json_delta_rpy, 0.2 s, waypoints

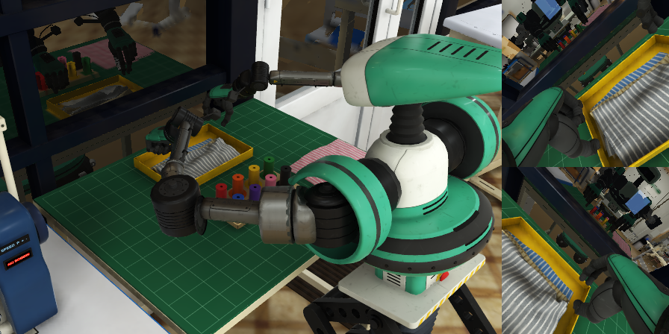R 726 -82 905, 17 0 -99, 95 26 16, 33, tips 15 22 124, 24 71 126, 7 71 125, -10 40 66, -21 39 59. L 682 134 880, 11 -2 -99, -99 5 -11, 8, tips 15 -13 124, 20 -35 72, 5 -36 72, -10 -40 66, -22 -39 59. Base. Camera -408 889 1764, 58 -58 -57, -68 -73 4

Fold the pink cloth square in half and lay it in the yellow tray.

{"right": {"position": {"x": -6.8, "y": -4.1, "z": 3.5}, "rotation": {"roll": 0.1, "pitch": 0.7, "yaw": 0.0}, "grip": 0.55, "thumb": {"thumb_x": 0.0, "thumb_y": -12.0, "thumb_z": 0.0}, "index": {"index_x": 0.0, "index_y": 12.0, "index_z": 0.0}, "middle": {"middle_x": 0.0, "middle_y": 12.0, "middle_z": 0.0}, "ring": {"ring_x": 0.0, "ring_y": 0.1, "ring_z": -0.3}, "little": {"little_x": 0.6, "little_y": 0.3, "little_z": -0.9}}, "left": {"position": {"x": -3.8, "y": -4.5, "z": 5.5}, "rotation": {"roll": 0.0, "pitch": 0.0, "yaw": -0.5}, "grip": 0.45, "thumb": {"thumb_x": 0.0, "thumb_y": 2.0, "thumb_z": 0.0}, "index": {"index_x": 3.0, "index_y": -46.0, "index_z": 53.0}, "middle": {"middle_x": 1.0, "middle_y": -47.0, "middle_z": 53.0}, "ring": {"ring_x": 0.0, "ring_y": 0.0, "ring_z": -0.1}, "little": {"little_x": 0.6, "little_y": -0.3, "little_z": -0.8}}, "base": {"forward": 0.0, "left": -0.1, "turn_left": 0.0}}
